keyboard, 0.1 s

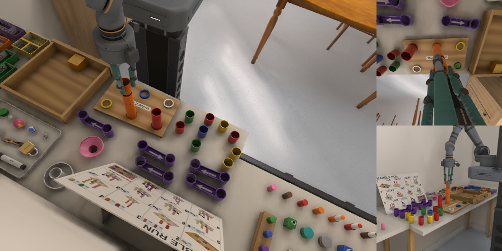R -143 586 468, 1 100 -1, -95 0 -32, 34. Base. Camera 791, 9 87 49, 99 -11 0

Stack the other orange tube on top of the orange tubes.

> f1 w1 x6
